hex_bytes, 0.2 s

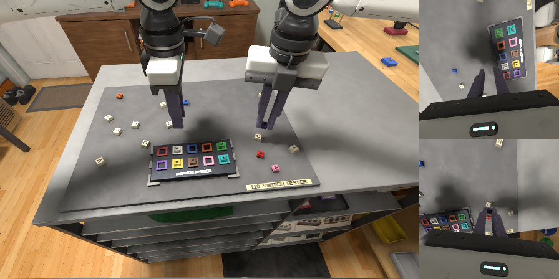R 131 328 310, 0 100 0, 98 0 -19, 15. L -74 325 321, 0 100 0, 1 0 -100, 26. Base. Head 0 52. Camera 412, 0 79 62, 100 0 0

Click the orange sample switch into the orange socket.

6B25CD7F581780873EE725DD6618008027FC897CB2800800800800800
